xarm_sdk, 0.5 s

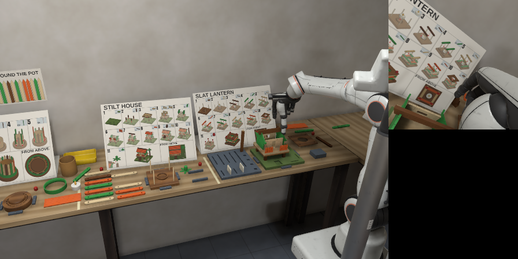R 647 8 165, 6 -6 -100, 98 -21 7, 82, tips 22 -4 177, 21 137 178, 9 62 105, -14 57 94, -31 56 85. Base. Camera -592 793 871, 85 -25 -46, -29 -96 -1
arm.set_servo_cartesian([647.0, 8.1, 164.7, 175.8, 2.5, 77.9])
arm.set_gripper_position(514)
arm.move_thumb(21.8, -4.2, 177.0)
arm.move_index(21.4, 137.2, 178.4)
arm.move_middle(8.6, 61.8, 105.2)
arm.move_ring(-14.1, 57.2, 94.0)
arm.move_little(-30.6, 55.8, 84.6)
base.move(0.0, 0.0, 0.0)

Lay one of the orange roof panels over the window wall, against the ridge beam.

arm.set_servo_cartesian([684.7, -52.1, 202.0, 176.9, -4.2, 57.6])
arm.set_gripper_position(516)
arm.move_thumb(21.4, -3.8, 177.2)
arm.move_middle(8.6, 61.8, 105.3)
arm.move_ring(-14.1, 57.3, 94.2)
arm.move_little(-30.2, 55.8, 84.6)
base.move(0.1, 0.1, 0.0)
